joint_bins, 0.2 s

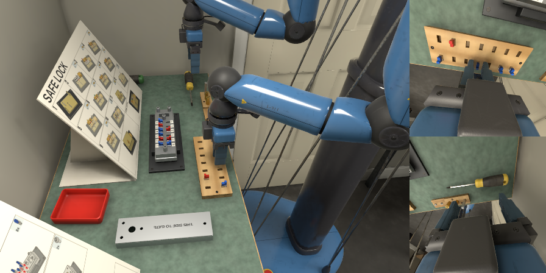R joints 24 -12 119 0 -107 -24, 329 -326 114, 0 0 -100, 0 -100 0, 94. L joints -36 -13 106 0 -93 36, 300 57 34, 0 0 -100, 0 -100 0, 20. Torso joints 828. Base. Camera 419 570 575, -11 -74 -67, -99 13 2

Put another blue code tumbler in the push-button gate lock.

128 128 128 128 128 128 255 128 128 127 128 128 128 1 128 128 128 128
